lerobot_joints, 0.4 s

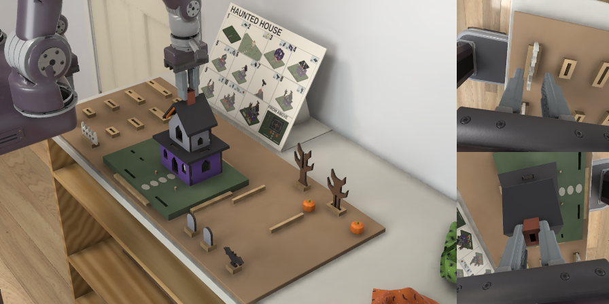R joints -5 14 43 90 0 33 -86, 428 -156 251, 0 0 -100, -100 -1 0, 21. L joints 23 20 69 92 -21 0 -91, 290 284 96, 0 0 -100, 100 1 0, 28. Torso joints 848. Base. Camera -428 -1518 1107, 49 69 -54, 81 -59 -2
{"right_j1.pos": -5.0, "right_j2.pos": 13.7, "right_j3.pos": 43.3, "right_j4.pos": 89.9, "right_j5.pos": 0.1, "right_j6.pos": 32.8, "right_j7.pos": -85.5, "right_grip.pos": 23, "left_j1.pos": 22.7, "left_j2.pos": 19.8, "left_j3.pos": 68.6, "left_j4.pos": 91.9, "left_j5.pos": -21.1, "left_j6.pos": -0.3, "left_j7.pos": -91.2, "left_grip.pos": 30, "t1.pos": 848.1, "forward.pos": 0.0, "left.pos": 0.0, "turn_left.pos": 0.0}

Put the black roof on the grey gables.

{"right_j1.pos": -5.3, "right_j2.pos": 15.9, "right_j3.pos": 44.0, "right_j4.pos": 88.9, "right_j5.pos": -0.5, "right_j6.pos": 31.3, "right_j7.pos": -84.7, "right_grip.pos": 12, "left_j1.pos": 22.7, "left_j2.pos": 19.7, "left_j3.pos": 68.6, "left_j4.pos": 91.9, "left_j5.pos": -21.1, "left_j6.pos": -0.3, "left_j7.pos": -91.2, "left_grip.pos": 30, "t1.pos": 848.1, "forward.pos": 0.1, "left.pos": 0.0, "turn_left.pos": 0.0}
